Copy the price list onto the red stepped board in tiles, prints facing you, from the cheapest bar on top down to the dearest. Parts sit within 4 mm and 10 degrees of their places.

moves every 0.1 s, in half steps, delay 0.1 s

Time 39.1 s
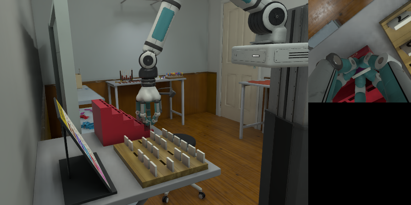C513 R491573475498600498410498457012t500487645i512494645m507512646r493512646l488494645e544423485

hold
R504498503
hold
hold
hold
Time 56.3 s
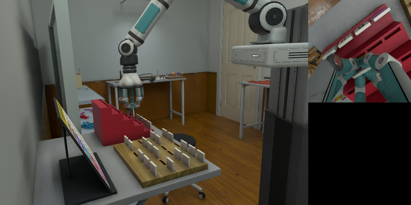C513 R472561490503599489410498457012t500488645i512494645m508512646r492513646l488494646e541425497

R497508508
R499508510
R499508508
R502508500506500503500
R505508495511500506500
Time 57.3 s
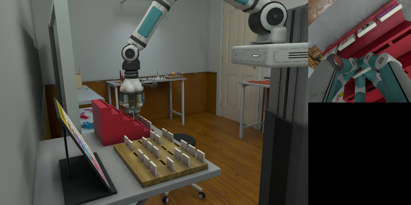C513 R472565490498600499410498457012t500488645i512494645m508513646r492513646l488494646e541426494

hold
hold
hold
hold
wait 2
R504498503
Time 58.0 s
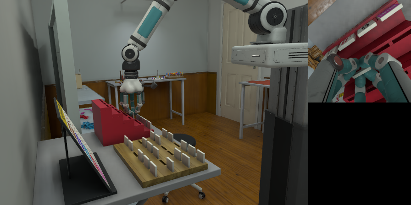C513 R472566490498600499410498457012t500488645i512494645m508513646r492513646l488494646e541426494

Rt500497501i501502500m500499499r500499499l499502500
R504498503t500492501i506500501m503503500r497503500l494500501
R504498503t500490501i508499501m505505500r495505500l491499501
Ri508499501m506505500r495505500l491499501
R504494503
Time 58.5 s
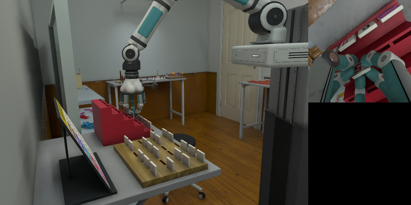C513 R473566490498600499410498457023t500480646i518493646m511516646r489516646l482493646e541426494

R502486502m502502500l498500500
R502476500i501500500
R504462499
R509454491
R523468465
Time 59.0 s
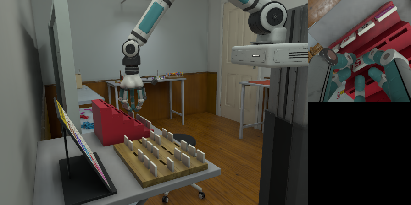C513 R473558489498600499410498457029t500478646i521493647m514518646r487519646l478493647e544421493

R541492437500500498500
R549510422
R547518420
R549522420500500498500
R549522422
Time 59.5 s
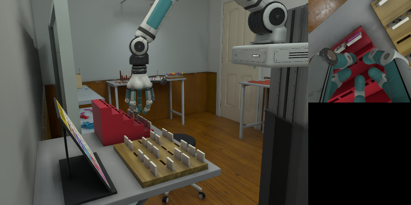C513 R484560471499600500410499457029t500478646i522493647m514518646r487519646l478493647e547418485

R548524426
R543526433
R535528448
R525528463
R513524482500500498500
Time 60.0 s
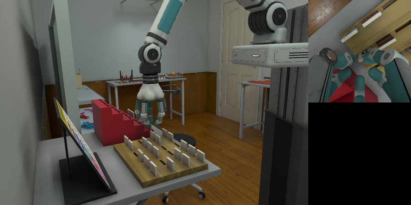C513 R494567453499600500410500457029t500478646i522493647m514518646r487519646l478493647e549420474

R505516495
R502506502
hold
hold
R502498502
R502500502
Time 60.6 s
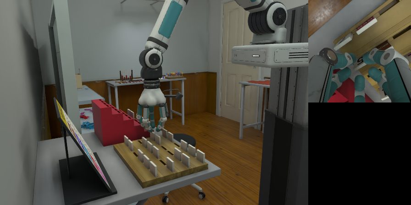C513 R495571452500600500410500457029t500478646i522493647m514518646r487519646l478493647e548423471

R502506502
R502514500
R500518500
R500518502t500501500i499501500m499500500r500499500l501500500
R500512502t500505500i495502500m497497500r503496500l505501500
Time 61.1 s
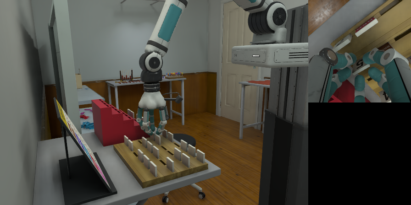C513 R495574451500600500410500457029t500478646i522493647m514518646r487519646l478493647e546425471

R500506502t500508500i492503500m495494500r505494500l508502500
Rt500505500i495502500m494491500r506492500l507502500
R502500502t500505500i495502500m497496500r503496500l505502500
Rt500501500i498501499m500499499r501499499l502501499
Rt500503498i494503496m497496496r503496496l506503496
